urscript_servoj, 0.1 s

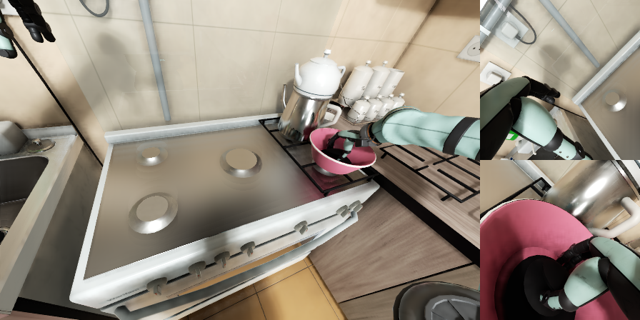R joints 71 121 -71 107 107 -42 35, 494 -530 66, 3 1 -100, 98 -19 3, 40, tips 14 16 104, 18 69 105, 3 69 105. L joints 132 58 -66 85 131 -123 100, 561 115 346, 0 1 -100, -100 0 0, 81, tips 13 10 103, 18 -89 104, 3 -90 105. Torso joints 158. Camera 225 -36 402, 66 -33 -68, -37 -92 10
servoj([1.2377, 2.1124, -1.2418, 1.8683, 1.8682, -0.7254, 0.6061]) # right
rq_move(130) # right
set_thumb([0.014, 0.016, 0.104]) # right
set_index([0.018, 0.069, 0.105]) # right
set_middle([0.003, 0.069, 0.105]) # right
servoj([2.3043, 1.0125, -1.1489, 1.4922, 2.2815, -2.1509, 1.7389]) # left
rq_move(0) # left
set_thumb([0.013, 0.010, 0.103]) # left
set_index([0.018, -0.089, 0.104]) # left
set_middle([0.003, -0.090, 0.105]) # left
set_torso([0.158])

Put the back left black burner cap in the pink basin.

servoj([1.2360, 2.1111, -1.2427, 1.8698, 1.8626, -0.7211, 0.6091]) # right
rq_move(139) # right
set_index([0.018, 0.068, 0.105]) # right
set_middle([0.003, 0.068, 0.105]) # right
